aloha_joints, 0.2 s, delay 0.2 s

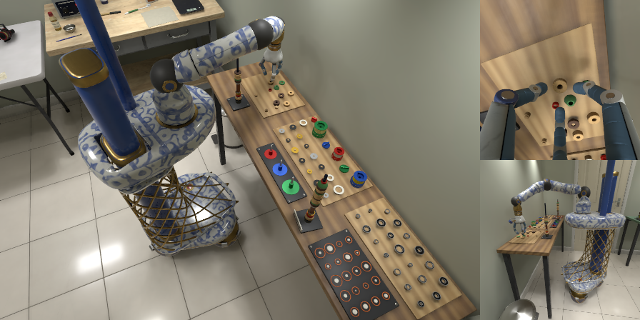R joints 23 74 56 74 -62 64 103, 624 66 842, -1 1 -100, 43 -90 -1, 47, tips 0 -31 146, 28 16 147, -27 16 146. Torso joints 588. Base. Camera -251 -774 1760, 37 46 -81, 77 -63 -1
[0.397, 1.289, 0.970, 1.288, -1.074, 1.114, 1.805, 0.33, 0.000, -0.031, 0.146, 0.028, 0.016, 0.147, -0.027, 0.016, 0.146, 0.588, 0.000, 0.000, 0.000]

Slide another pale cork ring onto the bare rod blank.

[0.403, 1.291, 0.965, 1.299, -1.079, 1.102, 1.809, 0.33, 0.000, -0.031, 0.147, 0.027, 0.016, 0.147, -0.027, 0.016, 0.146, 0.588, 0.000, 0.000, 0.000]
